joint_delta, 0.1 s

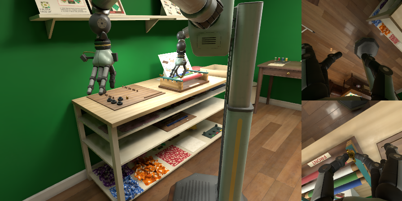R joints 73 108 -101 117 -62 -4 63, 248 -540 140, 1 6 -100, 83 55 4, 13, tips 0 -16 145, 23 84 142, 0 14 146, -23 84 142. L joints 132 66 -132 122 -79 12 -129, 425 368 300, 0 0 -100, 0 -100 0, 50, tips 0 35 145, 23 -98 133, 0 -33 147, -23 -99 133. Torso joints 849. Base. Camera 56 1038 503, 26 -90 -34, -96 -26 -5

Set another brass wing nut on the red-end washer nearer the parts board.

R497496493496509498499487t500504499i500500500m500494498r500500500 Lt500500500i500496497m500500500r500496497 B500500500
